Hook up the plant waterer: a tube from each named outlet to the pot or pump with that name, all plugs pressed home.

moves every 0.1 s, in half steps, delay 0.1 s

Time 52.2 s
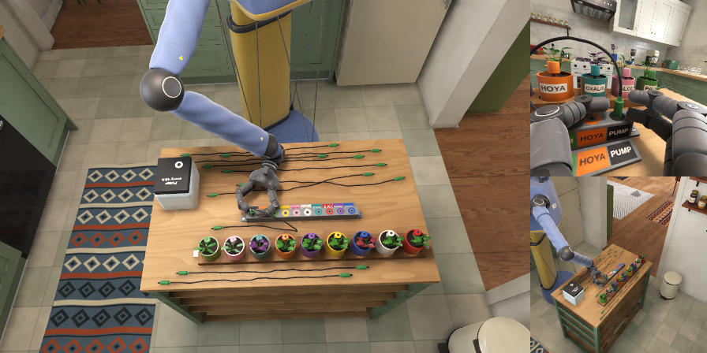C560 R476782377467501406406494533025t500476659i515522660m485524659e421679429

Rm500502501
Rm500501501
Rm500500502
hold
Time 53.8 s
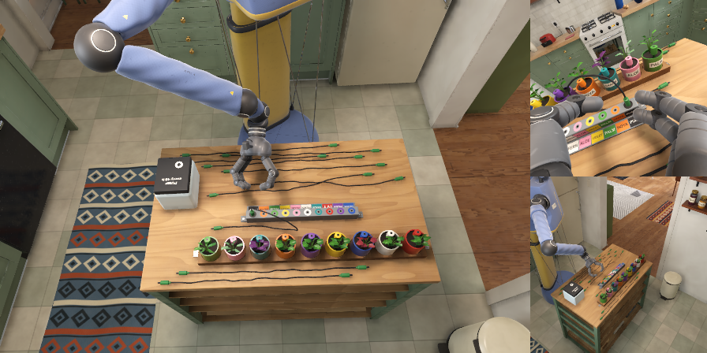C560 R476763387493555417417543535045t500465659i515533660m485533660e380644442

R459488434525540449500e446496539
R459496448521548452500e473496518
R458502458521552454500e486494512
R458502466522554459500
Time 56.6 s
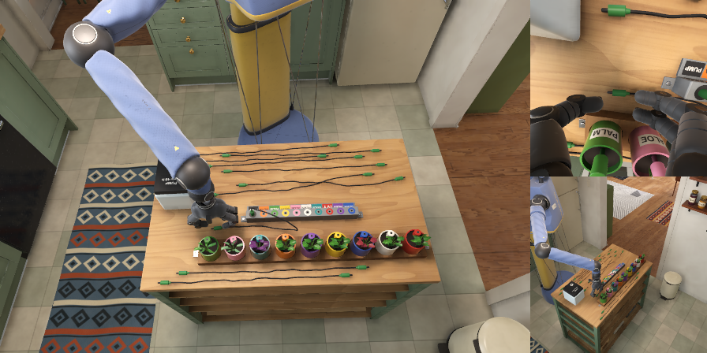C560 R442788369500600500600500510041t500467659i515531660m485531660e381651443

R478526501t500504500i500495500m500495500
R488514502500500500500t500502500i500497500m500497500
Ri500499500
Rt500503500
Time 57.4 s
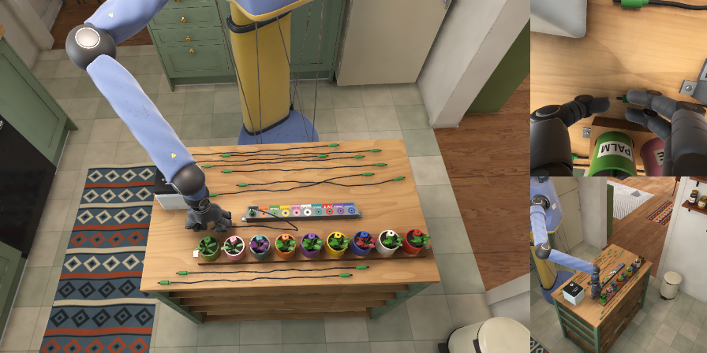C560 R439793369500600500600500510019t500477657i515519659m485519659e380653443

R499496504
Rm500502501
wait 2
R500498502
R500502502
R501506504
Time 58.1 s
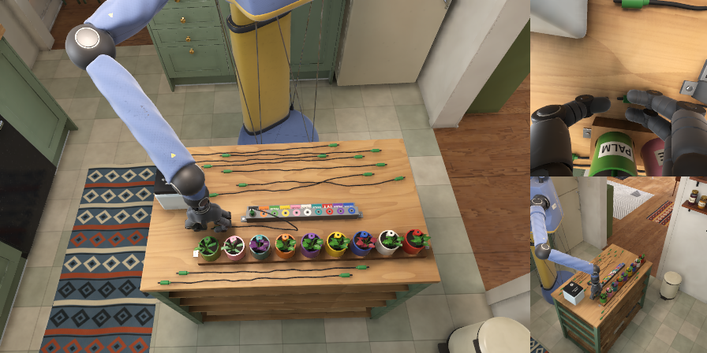C560 R438794369500600500600500510022t500476659i515521660m485522660e380653443

R501508504
R500508502
R502508502
R502506502
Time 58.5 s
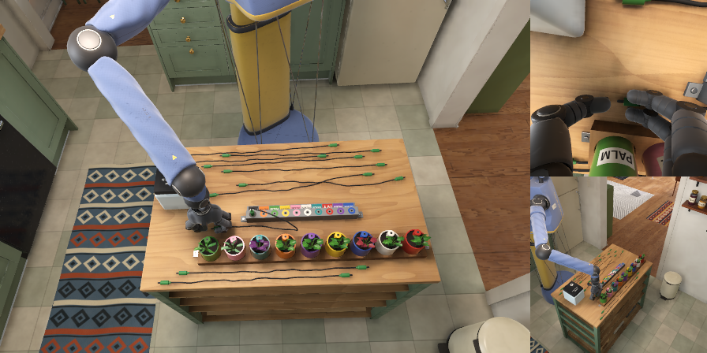C560 R438796369500600501600500510022t500476659i515521660m485522660e381654443

R502506502
R501496504m500501500
hold
Ri500501501
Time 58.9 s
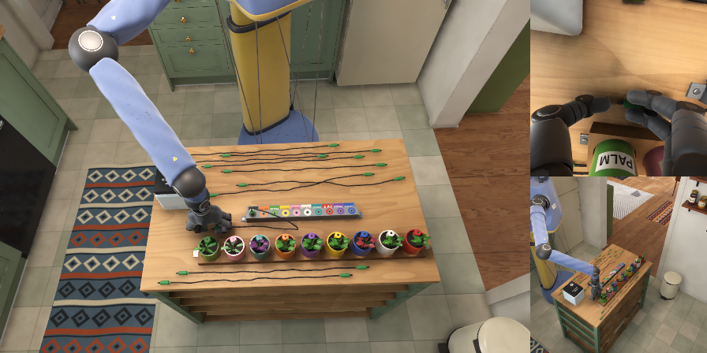C560 R438797369500600500600500510022t500476659i515521660m485522660e381654443

hold
Ri500502501m500501501
hold
R499496504
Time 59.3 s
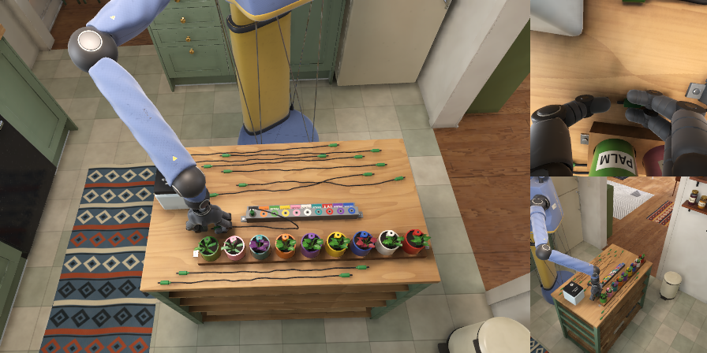C560 R438797369500600500600500510023t500477659i515522660m485522660e381654443

R495498522
R488500541498502498500i500501500
R481500552
R480498554500500500500
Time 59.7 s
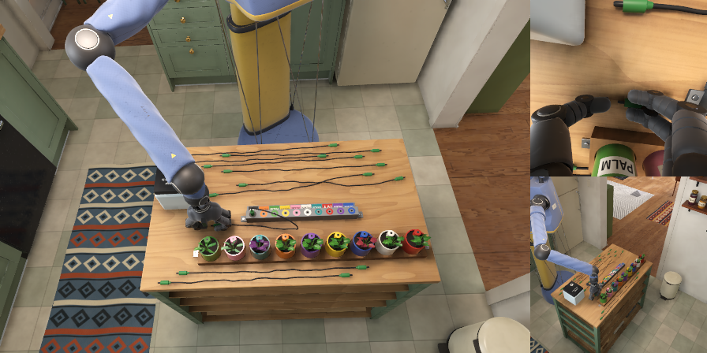C560 R437797374501600500600499509023t500477659i515523660m485522660e375653447

R489492537
R498482514i500499500
R502458502
R502438502
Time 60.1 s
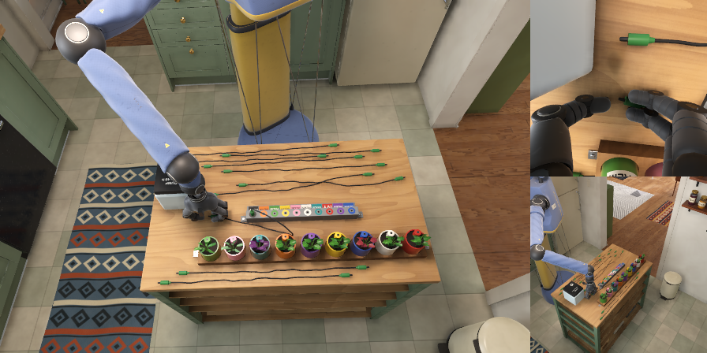C560 R435795380500600500600500509023t500477659i515523660m485522660e371652450

R499452504
R499480504
hold
hold
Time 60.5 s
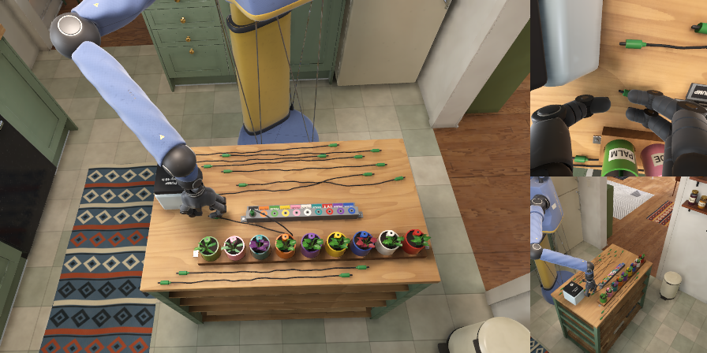C560 R434787380500600500600500509023t500477659i515522660m485522660e370650452

hold
hold
R504474499498506498500
R511454492496516497500
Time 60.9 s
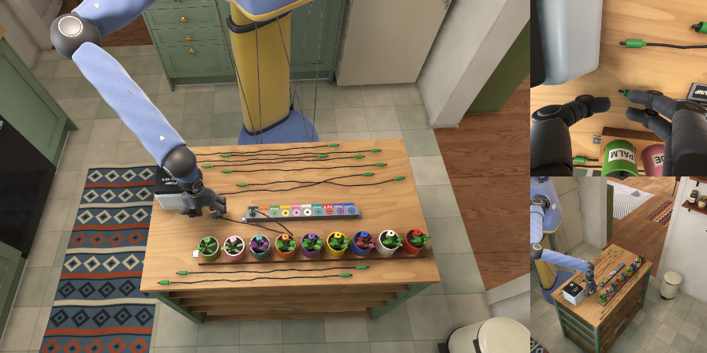C560 R435787380500600500600500509023t500477659i515522660m485522660e369649452

R526450475495534493500e503488496
R542454460493550491500
R548462460493562491500
R546476474497568492500
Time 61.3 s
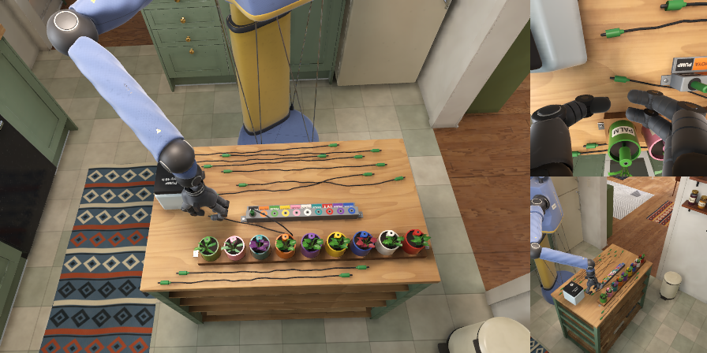C560 R442776372505600494596493473023t500477659i515522660m485522660e370648451

R534484491499570492500
R522490505501570492500
R510496516505570493500e502504498
R501500522507570495500e502502498
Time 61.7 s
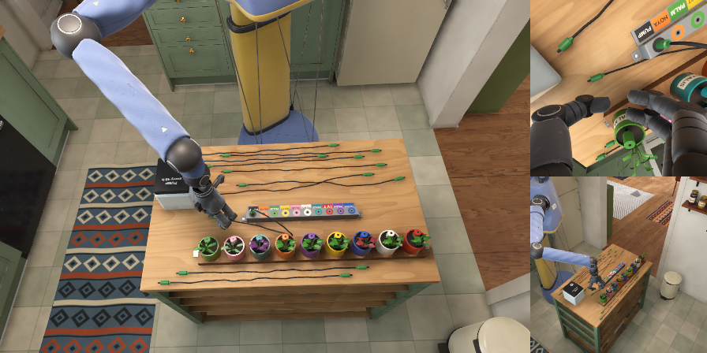C560 R448775372507599493568489427023t500477659i515522660m485522660e371649450

R492506525508570497500
R488512527508570499500
R486520526510570501500
R486528524510568503500
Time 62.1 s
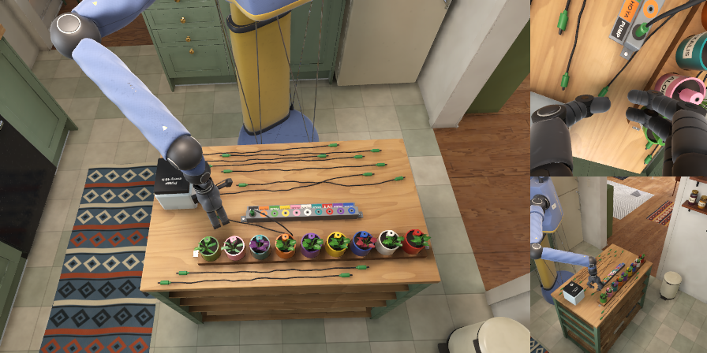C560 R446777376506600495528494404023t500477659i515522660m485522660e370650451

R489540523507560505500
R492544517505546505500
R497540510503530505500e523514483
R501532506501514504500
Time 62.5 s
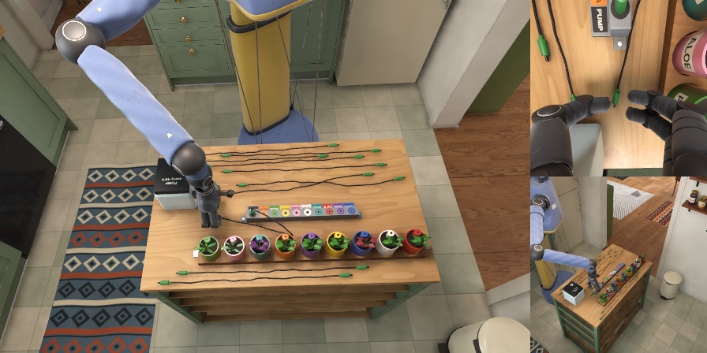C560 R443787380501600500487500401023t500477659i515522660m485522660e373654449

R501514504
R499502504
hold
R501496504500500500500
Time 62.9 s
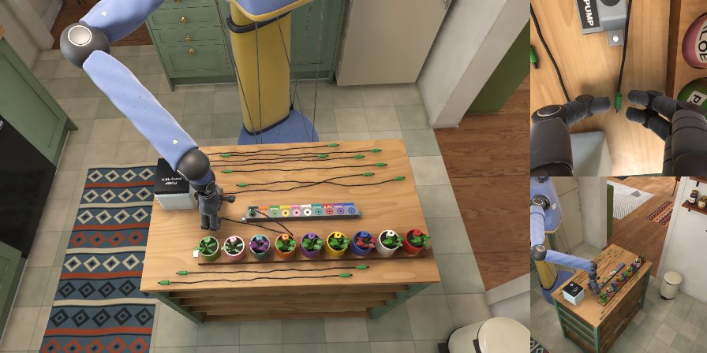C560 R443790380500600500483500401023t500477659i515522660m485522660e374655448

R501498504
R502502502
R500506502
R500508502
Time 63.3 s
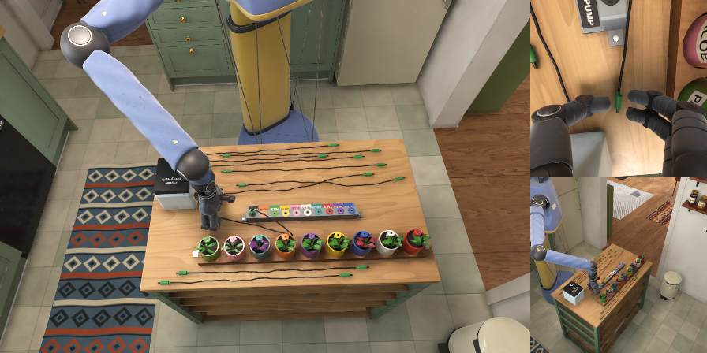C560 R443791380500600500483500401023t500477659i515522660m485522660e375655448

R500508502
R500506502
R500506502
R500506502
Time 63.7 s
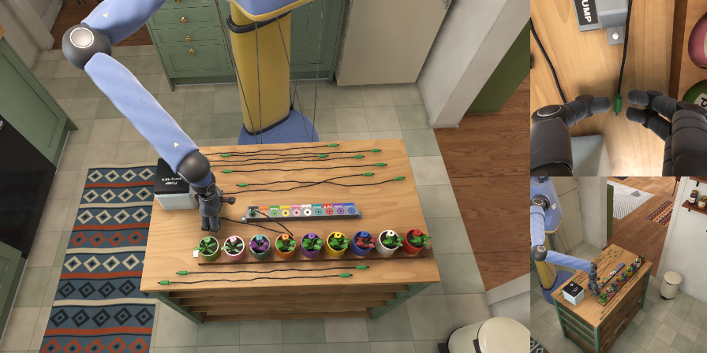C560 R443794380500600500483500401023t500477659i515522660m485522660e375656448

R500508502
R500508502
R499508504
R501508504
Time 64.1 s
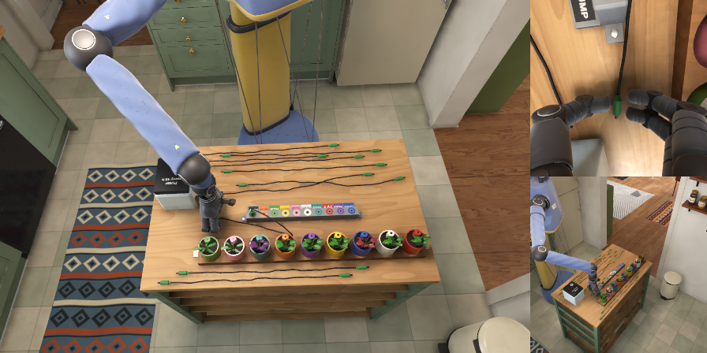C560 R443796380500600500483500401023t500477659i515522660m485522660e376657447

R501506504
R502506502
R500508502
R501496504
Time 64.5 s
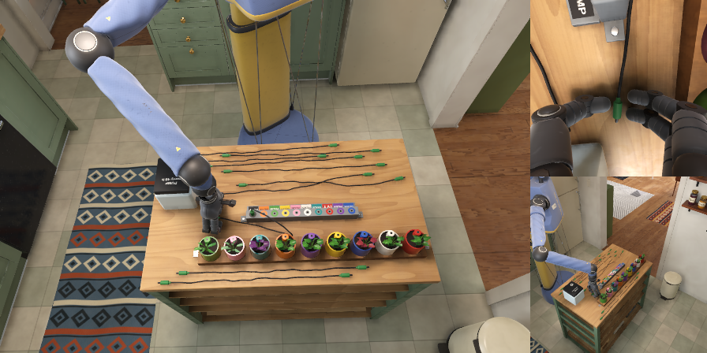C560 R443798380500600500483500401023t500477659i515522660m485522660e376658447

hold
hold
R500496502
hold
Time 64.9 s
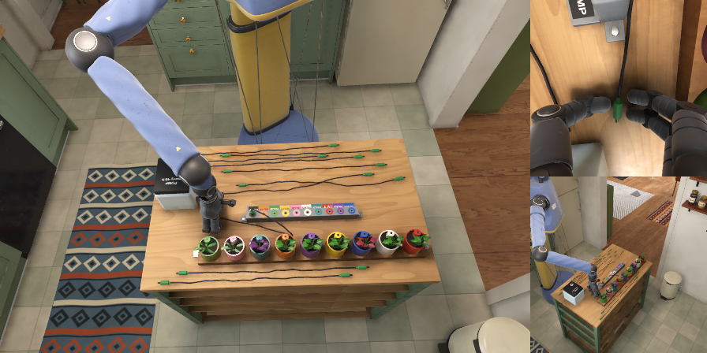C560 R443798380500600500483500401023t500477659i515522660m485522660e376658447

hold
R502496502
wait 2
Rt500504500i500496500m500495500
R502494502t500505500i500495500
Ri500495500m500495500
Rt500504500i500495500m500495500
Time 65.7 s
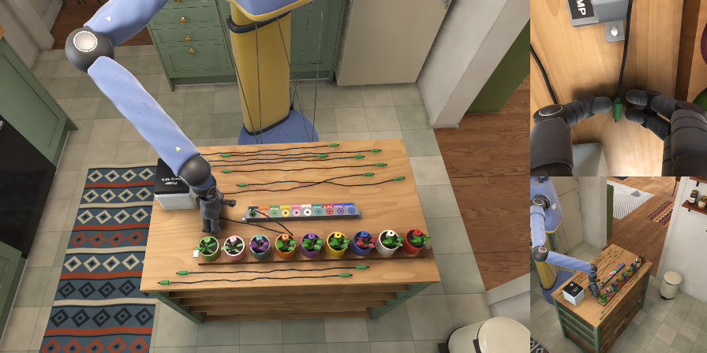C560 R443798380500600500483500401016t500480659i515519660m485519660e376658447

Rt500503500i500495500m500495500
Rt500503500i500495500m500495500
Rt500500499i500495500m500494500
Rt500498500i500495500m500500499
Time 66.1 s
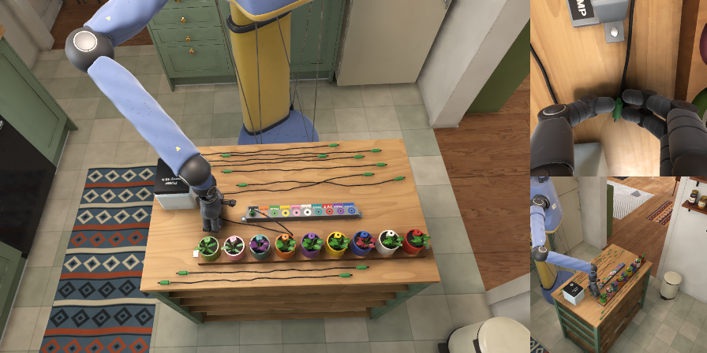C560 R443798380500600500483500401008t500483659i515513660m485514661e376658447

Ri500494499
Ri500494499
Ri500494500
Ri500495500
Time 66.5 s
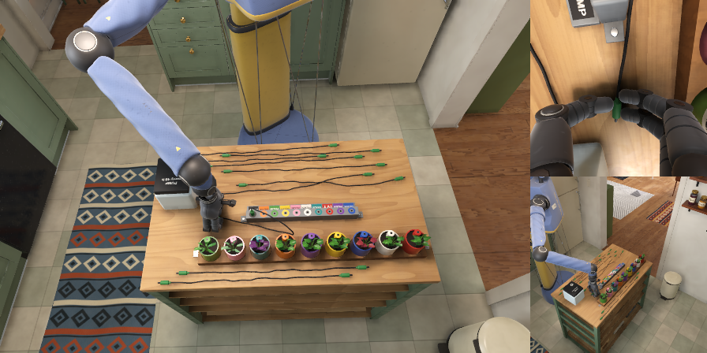C560 R443798380500600500483500401008t500481659i515508660m485514660e376658447

Rt500502499i500499499
Rt500511495i500493495m500493497
Rt500520488i500487490m500486492
Rt500524484i500481487m500481489
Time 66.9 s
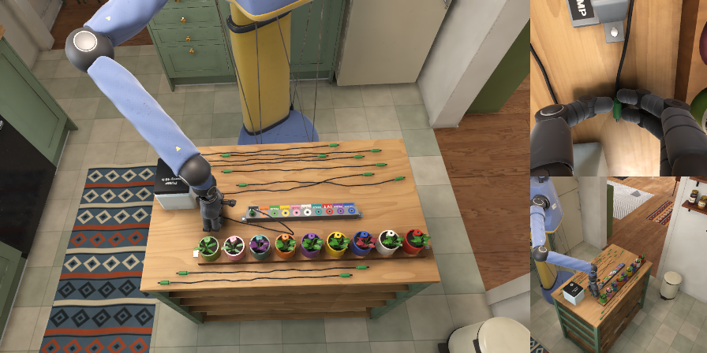C560 R443798380500600500483500401004t500483658i515507660m485514660e376658447

Rt500522486m500482490
R499500504m500482490
R499502504t500519488i500484490m500484492
Rt500518488
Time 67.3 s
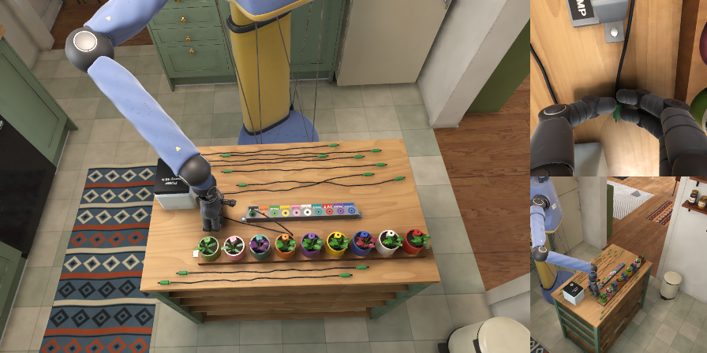C560 R443798380500600500483500401001t500485658i515506660m485513659e376658447

Rt500520487i500482489m500483491
Rt500522484i500481487m500481489
hold
hold
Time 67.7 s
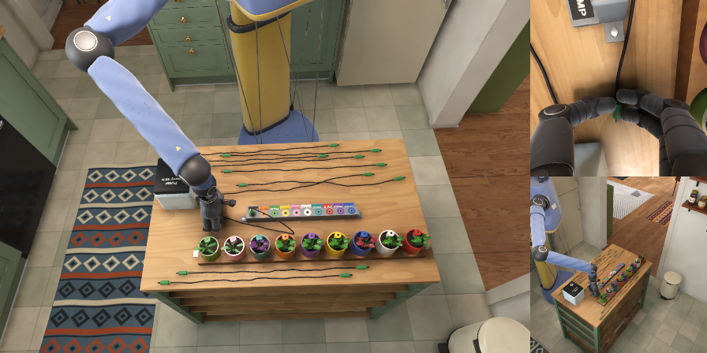C560 R443798380500600500483500401001t500485658i515506660m485513659e376658447

Rt500522485
R500492502502500498500
R500470502511500495500
R498440500518498490500i500481488m500481489
R496412497523498483500t500519488i500484490m500484491
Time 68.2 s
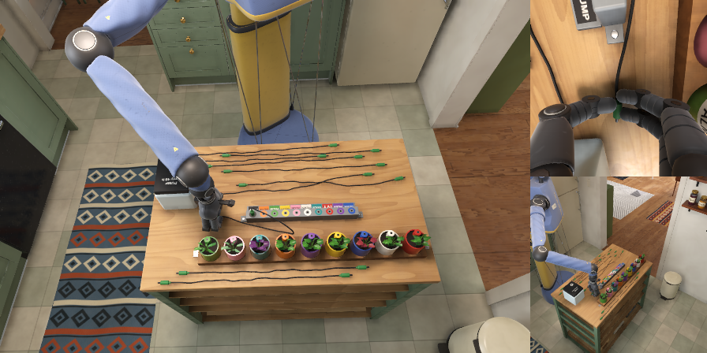C560 R443792379504600507484507402001t500485658i515506660m485513660e376656447

R498398498527504469500t500520487i500483489m500483491
R504398499531510454500t500522485i500481488m500481489
R510408497530518444500t500523484i500480487m500480489e484490510
R517426494529524437500
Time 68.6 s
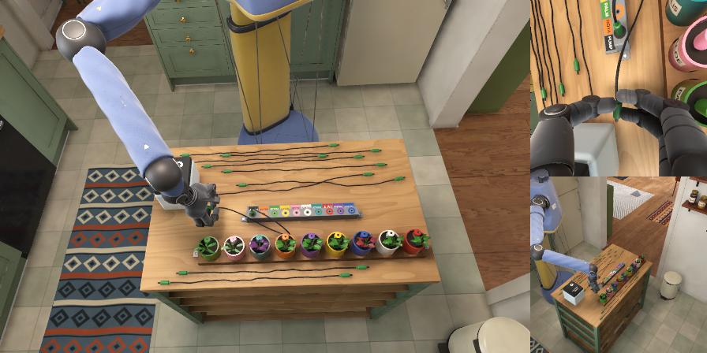C560 R445769379541587527484536408001t500485659i515506660m485512660e371652451

R523442493528526433500m500480488
R525450491526528433500
R521456491521524438500e491528509
R515464496515514452500
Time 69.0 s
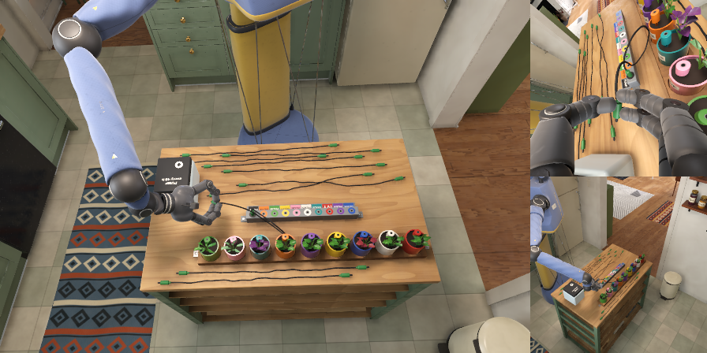C560 R450759377576558529489556418001t500485659i515505660m485512660e367655455

R514470500509510463500
R516474504509508467500
R512476504508508469500
R512476502504506470500
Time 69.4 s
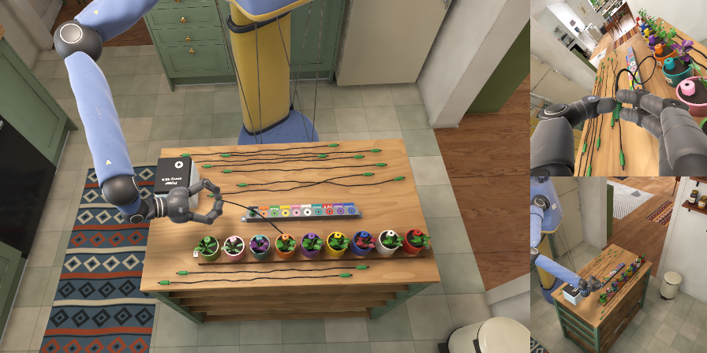C560 R453753376589536528499563423001t500485659i515505660m485512660e365661458

R510478503500504474500
R510476501497504475500
R512476502495504475500
R512476504495504477500
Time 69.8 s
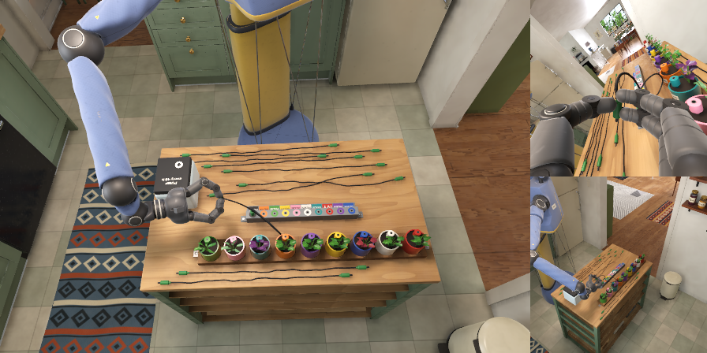C560 R455748375595519526509561421001t500485659i515505660m485512660e363667461

R507478505495506481500
R505478505492506483500t500521486i500482489m500482490
R503478507490506484500t500520487i500483490m500483491
R503480507490506484500t500522485i500482488m500481489
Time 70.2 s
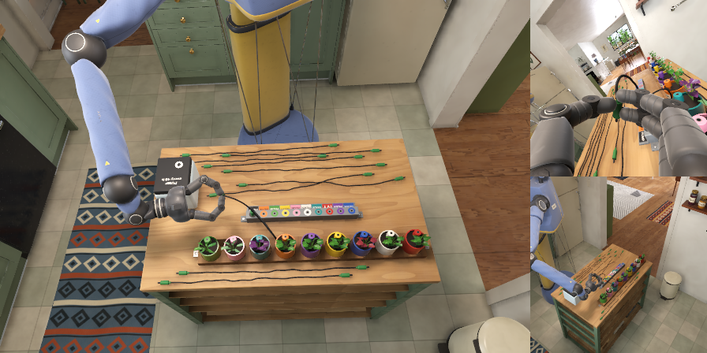C560 R457743375597508522514555418001t500485659i515505661m485512660e360674467

R503480507492506487500i500481488e502540514
R503480508492506489500i500481487e503540519
R503480508490508488500t500520487i500483489m500483490
R501480508490508488500t500518488i500485490m500484491
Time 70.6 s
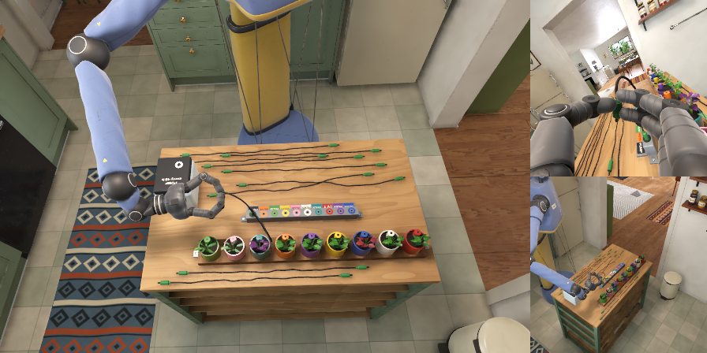C560 R457739376599501517514548413001t500485659i515505661m485512661e358682473

R499480510489508490500t500519488i500484490
R498480512491510493500t500518488i500485490e493542533
R494480513491512495500e492546539
R494482513491512495500e494546542
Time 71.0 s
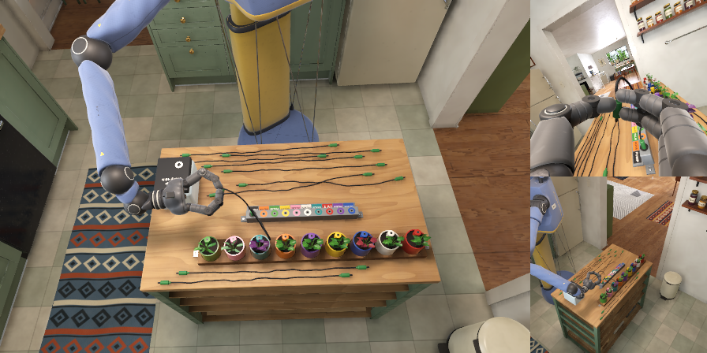C560 R456736377599497509510541409001t500485659i515505661m485512661e355691483

R492482513489512492500t500519487i500484490
R492484517489514494500t500522485i500482488m500482489
R487482518490518497500t500524483i500480487m500480488e495558566
R483482522490520497500e500568573
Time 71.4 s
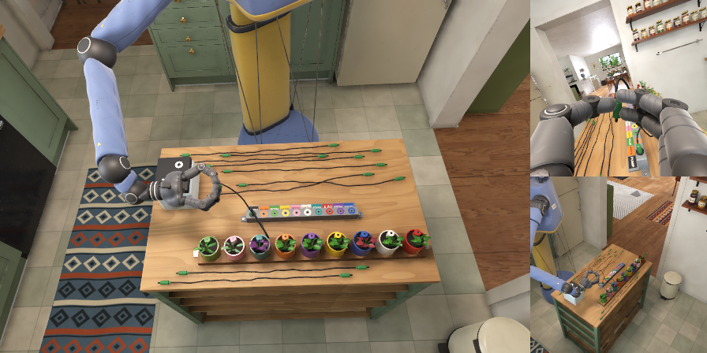C560 R453733379600494499501533406000t500485660i515505661m485512661e352701496

R483484522488520496500t500521485i500483488m500482489e505568576
R480484525486524498500t500522485i500482489m500481489e504566585
R473486533486530502500t500524483i500481487m500479488e503568609
R464486537488534502500t500525482i500480486m500479487e503564622
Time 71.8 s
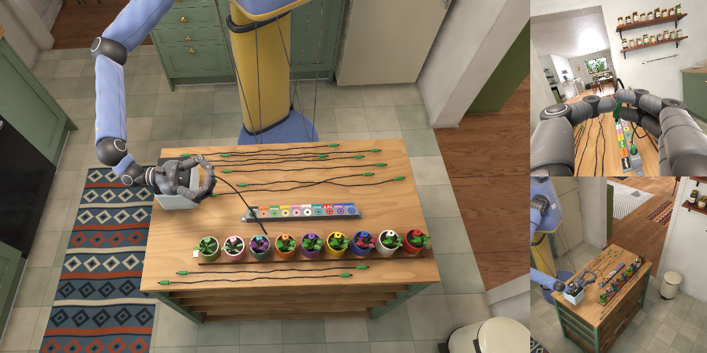C560 R448730384598493480482524405000t500485660i515504661m485512661e352717518

R464486539488534502500m500478486
R461492545485538504500t500525481
R455498550485544506500
R452500554487548506500
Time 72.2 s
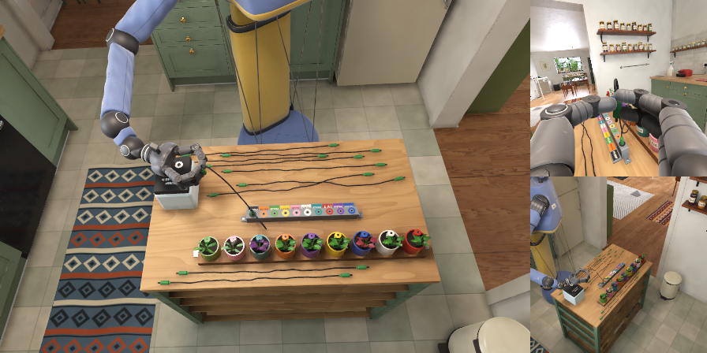C560 R439729393588494453454513412000t500486660i515504660m485512661e355730548

R452508556489550507500e530534656
R451516558489552505500e513500653
R449524561491554505500e509482649
R446532567493562505500e515476648
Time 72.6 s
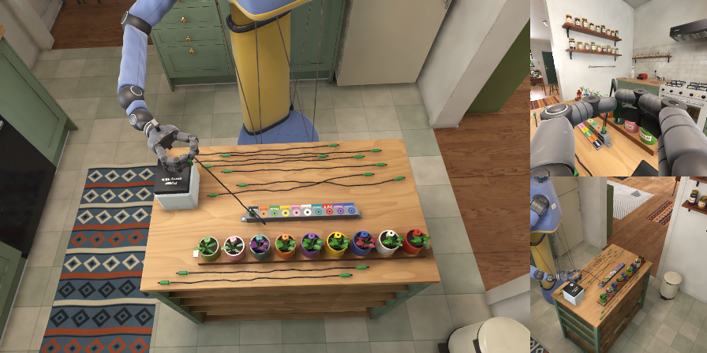C560 R426732404564493423423504436000t500486660i515503660m485512661e359731582

R446540567495570505500e524478633
R451544562499572504500e530490599
R459546549502572502500e542516560
R474544527504564501500e578562531
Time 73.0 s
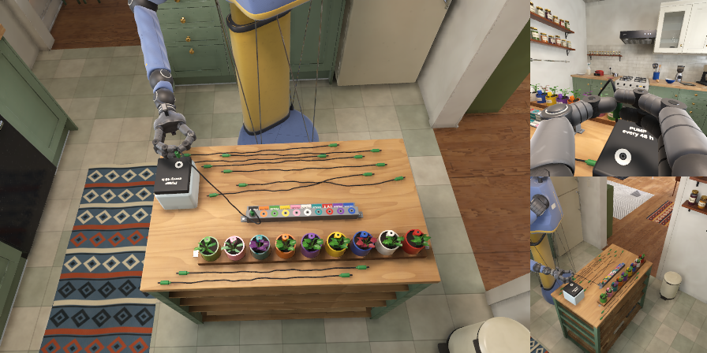C560 R412742418511495401401500489000t500486660i515503660m485512661e365728605

R489540507508556501500
R503530492508542501500e631608502
R512520490506526499500e604582493
R509510491502514498500t500524482i500483488m500479487e556544490
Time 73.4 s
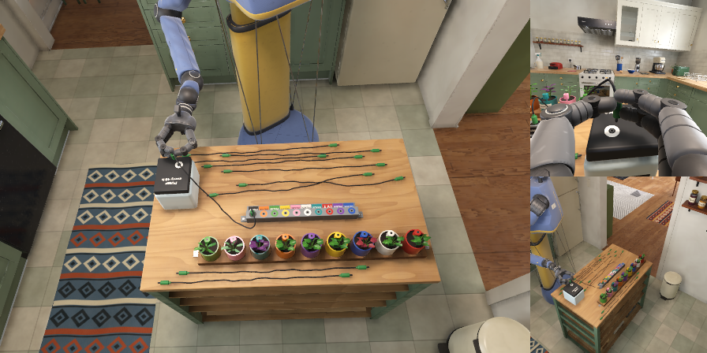C560 R410748417485500401401500515000t500486660i515503660m485512661e389747608

Rt500521485i500485490m500482489e518514490
Rt500519487i500487492m500483490
hold
hold
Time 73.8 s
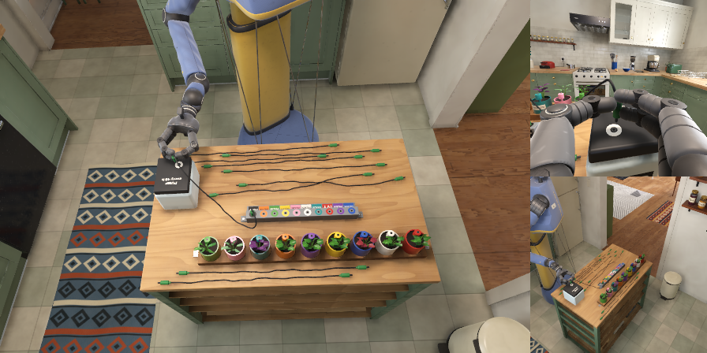C560 R410749417483500401401501517000t500486660i515503660m485512661e391749607

hold
R506498499
R508498499
R506498499
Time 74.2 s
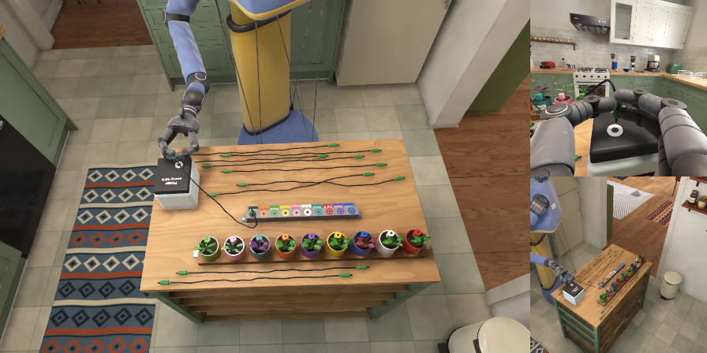C560 R411749417483500401401501517000t500486660i515503660m485512661e392750606

hold
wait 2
R502502502
R502506502498500502500
R502510502497500504500
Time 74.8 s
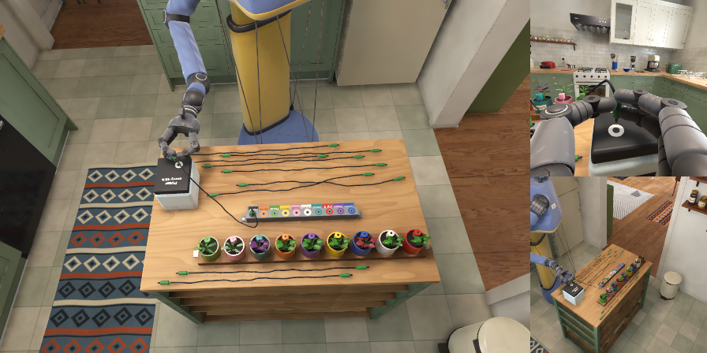C560 R411749417483500401401500517000t500485660i515503660m485512661e392750607

R502510502497500504500
R504510503496500501500
R504510503
R502508500500500502500
